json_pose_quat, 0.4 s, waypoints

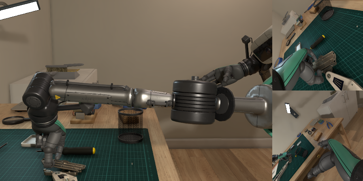R 467 51 912, 0 95 -32, 97 -8 -23, 96, tips 15 -12 123, 21 106 124, 4 106 125, -13 107 122, -28 104 102. L 557 658 758, -1 14 -99, -68 72 11, 21, tips 17 -21 107, 17 -71 108, 6 -45 63, -10 -42 56, -22 -41 51. Camera -75 1028 1080, 67 -72 -18, -73 -69 0
{"right": {"position": [0.467, 0.051, 0.912], "rotation": [0.460, -0.641, -0.498, -0.360], "gripper": 0.096, "thumb": [0.015, -0.012, 0.123], "index": [0.021, 0.106, 0.124], "middle": [0.004, 0.106, 0.125], "ring": [-0.013, 0.107, 0.122], "little": [-0.028, 0.104, 0.102]}, "left": {"position": [0.557, 0.658, 0.758], "rotation": [0.020, -0.365, 0.928, 0.065], "gripper": 0.021, "thumb": [0.017, -0.021, 0.107], "index": [0.017, -0.071, 0.108], "middle": [0.006, -0.045, 0.063], "ring": [-0.010, -0.042, 0.056], "little": [-0.022, -0.041, 0.051]}}

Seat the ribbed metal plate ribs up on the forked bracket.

{"left": {"position": [0.557, 0.658, 0.749], "rotation": [0.020, -0.367, 0.928, 0.066], "gripper": 0.006, "thumb": [0.017, -0.028, 0.105], "index": [0.018, -0.064, 0.106], "little": [-0.021, -0.040, 0.052]}}
